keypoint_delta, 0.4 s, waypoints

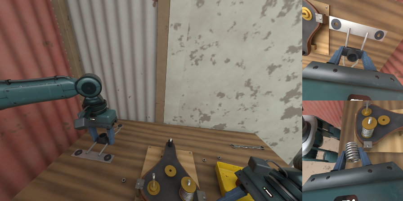R 191 359 124, -66 75 -2, -4 -1 100, 38. L -176 288 301, 1 100 1, -98 0 18, 56. Base. Camera 471, 0 40 92, 100 0 0

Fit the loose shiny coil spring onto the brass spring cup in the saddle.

R451422520577539506564540426 L500500500509500498489500501 B500500500
